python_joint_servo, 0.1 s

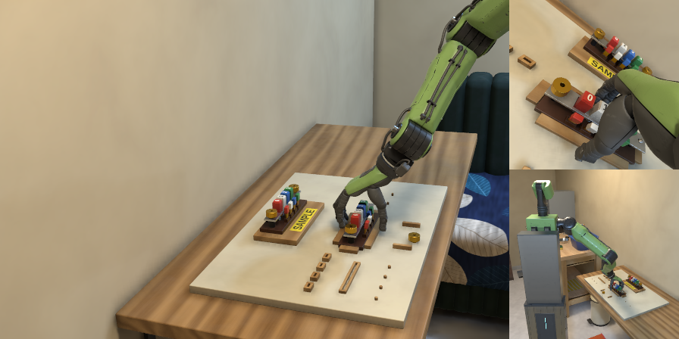R joints -43 51 96 -48 101, 210 -516 864, -2 2 -100, 44 -90 -3, 74, tips 15 2 125, 21 91 125, 4 91 125, -12 92 121. Torso joints 885. Base. Camera 1256 348 1491, -61 -71 -34, -75 66 -5
arm.servo_j([-0.748, 0.885, 1.670, -0.836, 1.761])
arm.gripper.move(0.074)
arm.move_thumb(0.015, 0.002, 0.125)
arm.move_index(0.021, 0.091, 0.125)
arm.move_middle(0.004, 0.091, 0.125)
arm.move_ring(-0.012, 0.092, 0.121)
torso.move(0.885)
base.move(0.000, 0.000, 0.000)

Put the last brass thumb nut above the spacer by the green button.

arm.servo_j([-0.751, 0.894, 1.668, -0.833, 1.770])
arm.move_middle(0.004, 0.090, 0.126)
arm.move_ring(-0.012, 0.092, 0.122)
